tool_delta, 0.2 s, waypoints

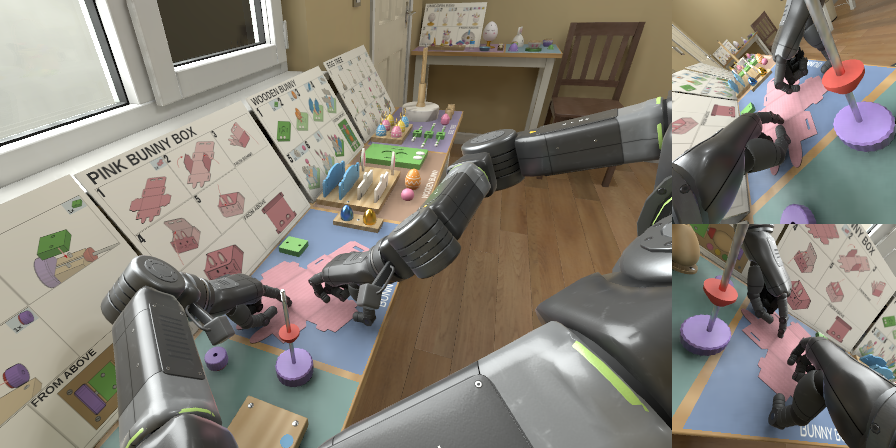R -8 462 440, -8 99 6, -82 -11 57, 30, tips 16 16 107, 16 78 107, 6 44 74, -10 40 66, -21 39 59. L -152 476 421, 8 99 12, -56 14 -81, 0, tips 33 -78 95, 29 -115 119, 5 -41 64, -10 -38 59, -22 -38 54. Base. Camera 473, -2 54 84, 100 4 0

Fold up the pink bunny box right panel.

R501500509500500501501t500500500i500500500m500500500r500500500l500500500 L501503511496500500501t500500500i499516505m500500500r500500500l500500500
